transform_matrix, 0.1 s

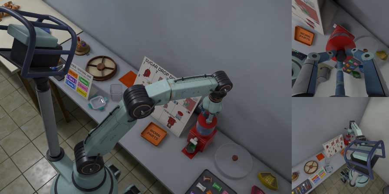R 487 -262 254, -1 -1 -100, 6 -100 1, 24, tips 0 -19 146, 20 11 145, -16 8 146. Base. Camera -220 -511 1324, 44 41 -80, 69 -72 1
matrix: 0.998 0.063 -0.014 0.487 0.062 -0.998 -0.007 -0.262 -0.015 0.006 -1.000 0.254; gripper: 0.024; thumb: 0.000 -0.019 0.146; index: 0.020 0.011 0.145; middle: -0.016 0.008 0.146
base: 0.000 0.000 0.000

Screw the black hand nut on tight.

matrix: 0.921 -0.389 -0.016 0.488 -0.389 -0.921 -0.010 -0.260 -0.011 0.015 -1.000 0.254; gripper: 0.010; thumb: 0.000 -0.005 0.139; index: 0.004 0.003 0.137; middle: 0.000 -0.003 0.136
